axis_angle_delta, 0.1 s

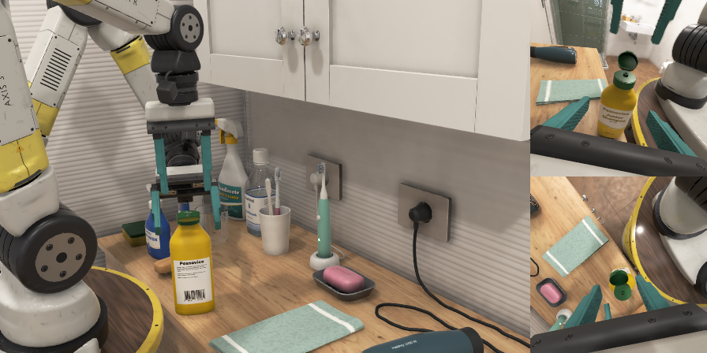R 335 -105 262, 0 0 -100, -92 39 0, 61. L 370 -18 156, -34 -82 -47, -92 38 0, 101. Camera -61 -1029 549, 50 83 -27, 85 -52 -4

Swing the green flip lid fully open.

right position: 0.0 0.0 2.6; rotation: 0.19 0.95 0.26 0.1
left position: 1.1 2.4 1.8; rotation: -0.40 0.44 -0.80 0.2
